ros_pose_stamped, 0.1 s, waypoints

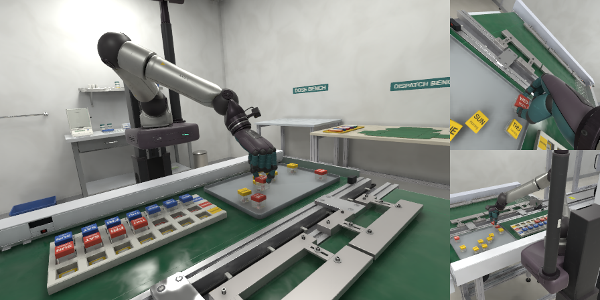R 644 72 80, 0 0 -100, 99 10 0, 14, tips 15 26 124, 15 66 125, 7 44 64, -10 41 57, -22 41 52. Base. Camera 1067 -345 286, -80 56 -21, 59 81 -8
pose: {position: {x: 0.6437, y: 0.0725, z: 0.0795}, orientation: {x: -0.670, y: -0.742, z: 0.001, w: 0.000}}
gripper: {position: 0.0136}
thumb: {thumb_x: 0.0147, thumb_y: 0.0264, thumb_z: 0.1244}
index: {index_x: 0.0148, index_y: 0.0659, index_z: 0.1253}
middle: {middle_x: 0.0068, middle_y: 0.0441, middle_z: 0.0644}
ring: {ring_x: -0.0099, ring_y: 0.0414, ring_z: 0.0567}
little: {little_x: -0.0217, little_y: 0.0410, little_z: 0.0517}
base: {forward: 0.0000, left: 0.0000, turn_left: 0.000}

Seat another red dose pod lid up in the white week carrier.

pose: {position: {x: 0.6217, y: 0.0054, z: 0.0812}, orientation: {x: -0.664, y: -0.748, z: -0.002, w: -0.001}}
gripper: {position: 0.0003}
thumb: {thumb_x: 0.0160, thumb_y: 0.0427, thumb_z: 0.1198}
index: {index_x: 0.0171, index_y: 0.0497, index_z: 0.1206}
middle: {middle_x: 0.0067, middle_y: 0.0441, middle_z: 0.0632}
ring: {ring_x: -0.0099, ring_y: 0.0413, ring_z: 0.0565}
little: {little_x: -0.0215, little_y: 0.0413, little_z: 0.0509}
base: {forward: -0.0006, left: -0.0001, turn_left: 0.000}
